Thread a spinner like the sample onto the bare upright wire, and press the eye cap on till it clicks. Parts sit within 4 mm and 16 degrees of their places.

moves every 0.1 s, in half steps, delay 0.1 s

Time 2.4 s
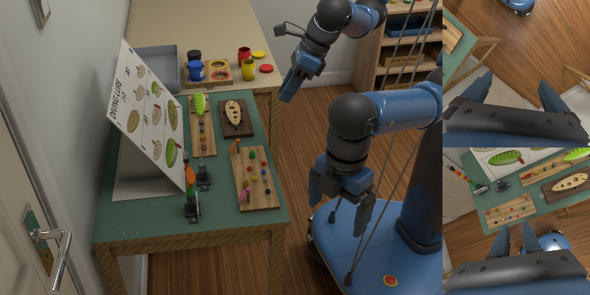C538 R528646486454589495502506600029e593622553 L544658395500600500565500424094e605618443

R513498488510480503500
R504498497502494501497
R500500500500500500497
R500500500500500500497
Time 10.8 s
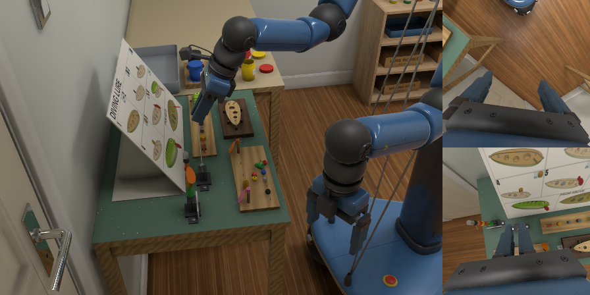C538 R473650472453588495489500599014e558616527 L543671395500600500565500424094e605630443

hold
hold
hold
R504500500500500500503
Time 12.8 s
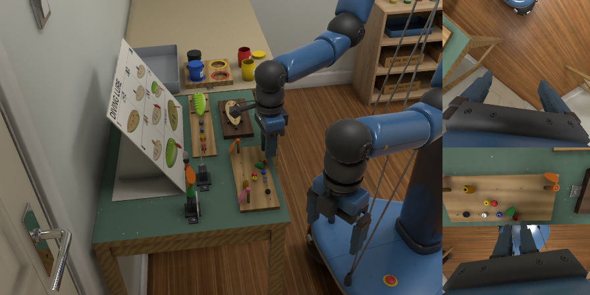C538 R518689483500600500473500596020e575628540 L543671395500600500565500424094e605630443

hold
hold
hold
hold
R500506500
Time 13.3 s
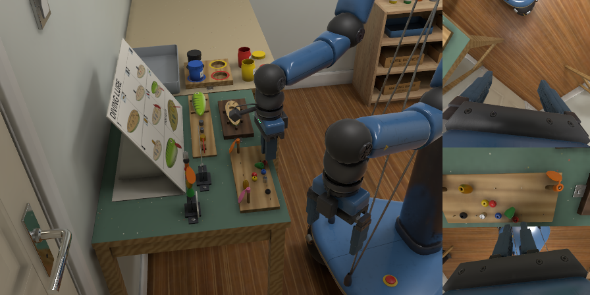C538 R518690483500600500473500596020e575628540 L543671395500600500565500424094e605630443

R498514499
R498522499
R499524502
R500522500
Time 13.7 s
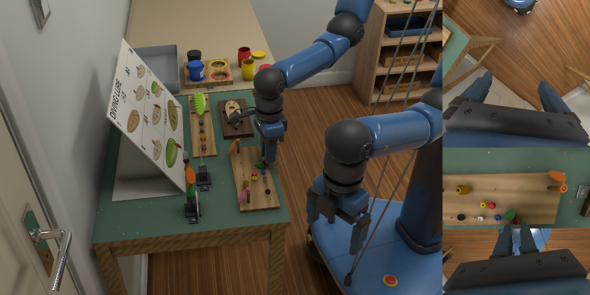C538 R518693483500600500473500596020e574628539 L543671395500600500565500424094e605630443

R500516500
R500508500
R502502501
hold
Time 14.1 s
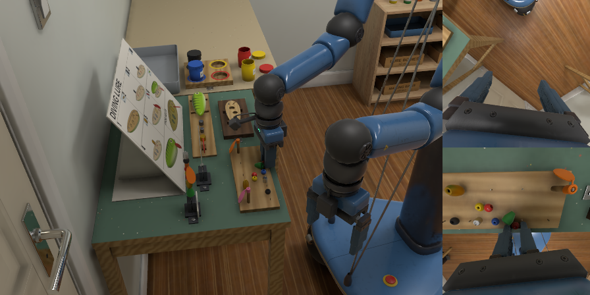C538 R518697483500600500473500596020e574628539 L543671395500600500565500424094e605630443

R500500500500500500491
hold
hold
hold
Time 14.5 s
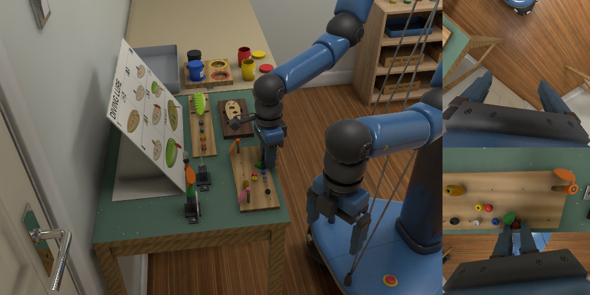C538 R518697483500600500473500596018e574628539 L543671395500600500565500424094e605630443

hold
hold
R502500501500500500497
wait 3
R500486500
R498474504500502500500
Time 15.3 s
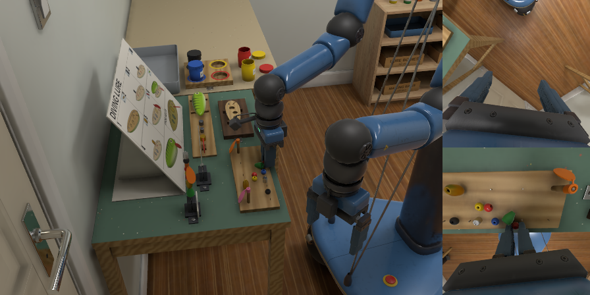C538 R518697483500600500473500596014e574628539 L543671395500600500565500424094e605630443

R485474517500510500500
R472480533500518500500
R468498538500522500500
R472516533500520500500
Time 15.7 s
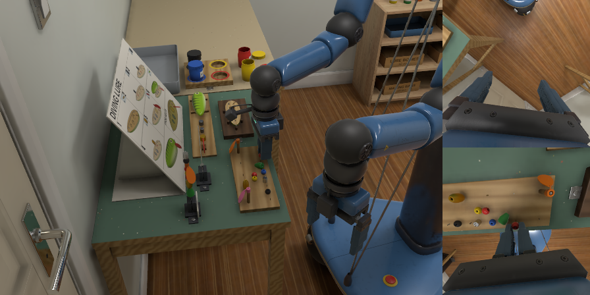C538 R515692487500600500480500598014e574628541 L544671395500600500565500424094e605630443

R483524521
R495522506502504501508
R500512500
hold
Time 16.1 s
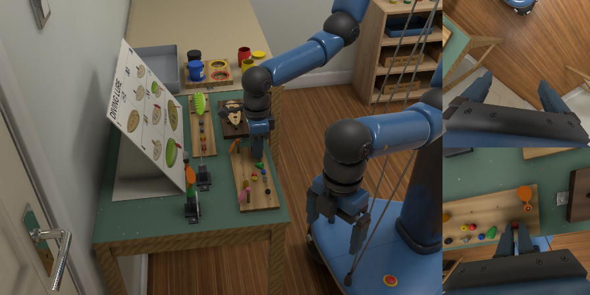C538 R511697492500600500490500599014e572628542 L543671395500600500565500424094e605630443

hold
R502500501
hold
R500500500
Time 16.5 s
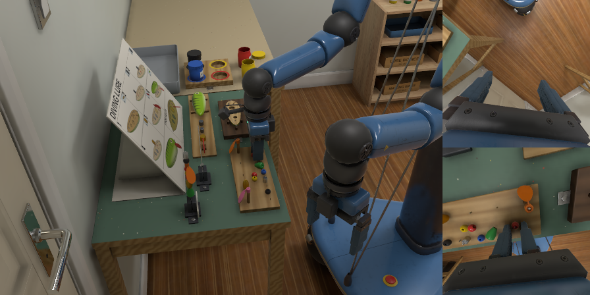C538 R511697492500600500490500599022e572628542 L543671395500600500565500424094e605630443

hold
hold
R500480500
R501462498499502497500
R504464493499516484500
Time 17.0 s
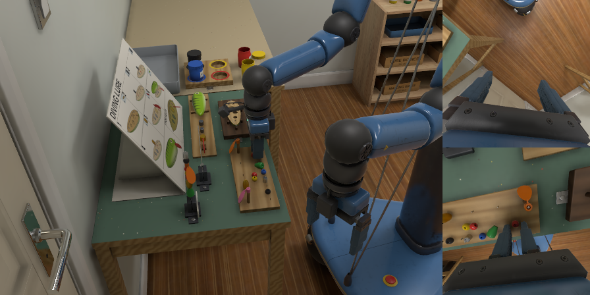C538 R511694492500600500490500600022e573628542 L543671395500600500565500424094e605630443

R505472485499532470503
R507482477499540462500
R507490472496544458504
R508492470490546457500
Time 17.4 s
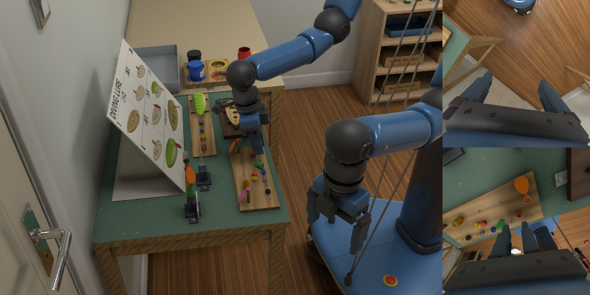C538 R513689488523597496515500599026e565624538 L543671395500600500565500424094e605630443

R508492470487544458500
R506492470484544461500
R504492470482544464500
R502500479484532474500
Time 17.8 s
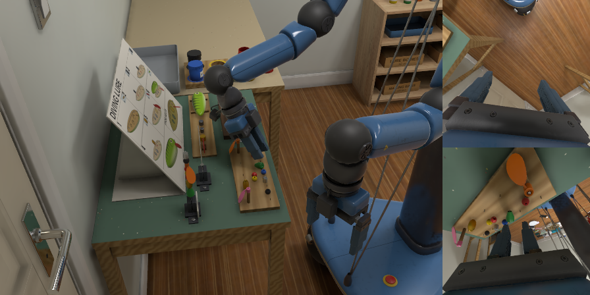C538 R514688481547584474548500588026e553617536 L543671395500600500565500424094e605630443

R498506486487520485500
R500508491495510493500
R501506498
hold
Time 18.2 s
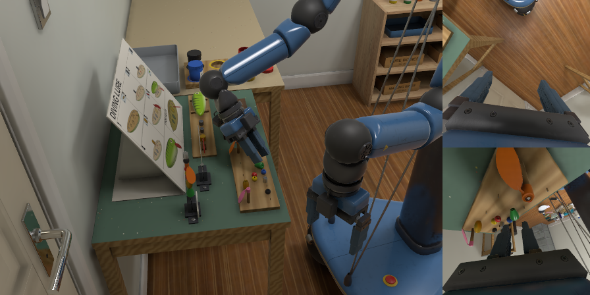C538 R514689478552577462560500580026e549614536 L543671395500600500565500424094e605630443

hold
R500500500
hold
hold
R500512500
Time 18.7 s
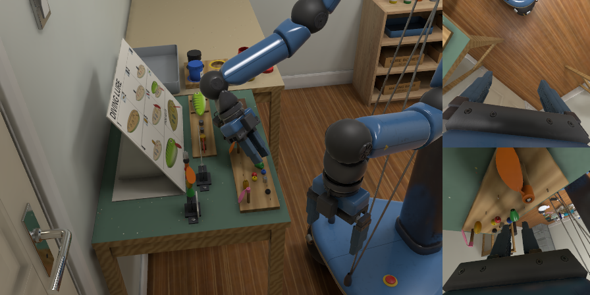C538 R514689478551577462560500580026e549614536 L543671395500600500565500424094e605630443

R500524500
R497526501
R497524501
R500514500
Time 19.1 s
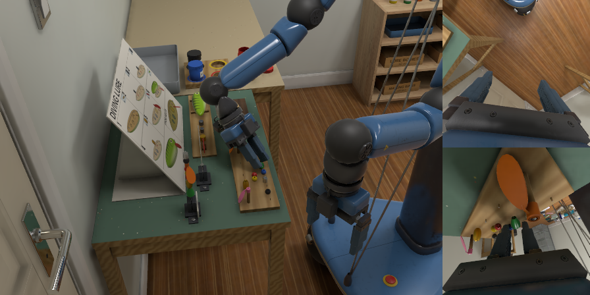C538 R514694478552577462559500580026e546611535 L543671395500600500565500424094e605630443

R500504500500500500500
hold
R502498501500500500490
hold
